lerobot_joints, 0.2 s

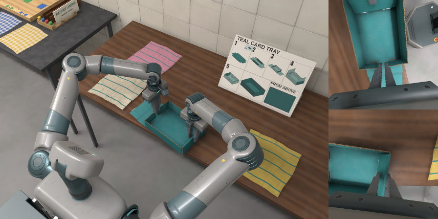R joints 114 23 -115 97 -69 72 -106, 613 -89 48, 0 2 -100, -14 -99 -2, 25. L joints 112 28 -111 92 109 -79 -39, 643 148 67, 0 0 -100, -99 14 0, 11. Torso joints 509. Base. Camera -120 -497 1257, 51 39 -77, 58 -81 -4
{"right_j1.pos": 113.8, "right_j2.pos": 22.9, "right_j3.pos": -115.2, "right_j4.pos": 96.7, "right_j5.pos": -69.1, "right_j6.pos": 72.0, "right_j7.pos": -106.3, "right_grip.pos": 20, "left_j1.pos": 112.1, "left_j2.pos": 28.1, "left_j3.pos": -111.5, "left_j4.pos": 92.0, "left_j5.pos": 109.0, "left_j6.pos": -79.1, "left_j7.pos": -39.3, "left_grip.pos": 9, "t1.pos": 508.5, "forward.pos": 0.0, "left.pos": 0.0, "turn_left.pos": 0.0}

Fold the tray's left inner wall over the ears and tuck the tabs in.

{"right_j1.pos": 113.1, "right_j2.pos": 22.7, "right_j3.pos": -115.8, "right_j4.pos": 96.8, "right_j5.pos": -69.7, "right_j6.pos": 72.0, "right_j7.pos": -106.6, "right_grip.pos": 15, "left_j1.pos": 111.7, "left_j2.pos": 28.1, "left_j3.pos": -111.6, "left_j4.pos": 91.9, "left_j5.pos": 108.9, "left_j6.pos": -78.9, "left_j7.pos": -39.4, "left_grip.pos": 11, "t1.pos": 508.0, "forward.pos": 0.1, "left.pos": 0.0, "turn_left.pos": 0.0}
